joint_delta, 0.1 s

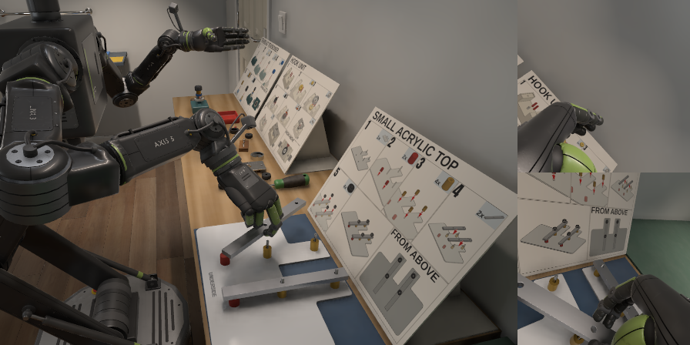R joints 24 77 -35 123 37 -83 99, 427 -415 93, 13 9 -99, 59 -81 0, 19, tips 15 29 124, 24 63 125, 7 63 124, -10 43 56, -22 42 51. L joints 12 43 3 135 -135 39 -76, 473 185 367, 44 -90 7, -90 -44 -4, 96, tips 15 12 123, 21 -106 124, 4 -106 125, -13 -107 122, -28 -104 102. Torso joints 407. Base. Camera 274 -1021 544, 20 86 -47, 97 -23 0

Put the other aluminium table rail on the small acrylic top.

R526453493495479402560485t502520494i499491497m499491496r500500500l500500500 L499500500500500499500500 B500500500
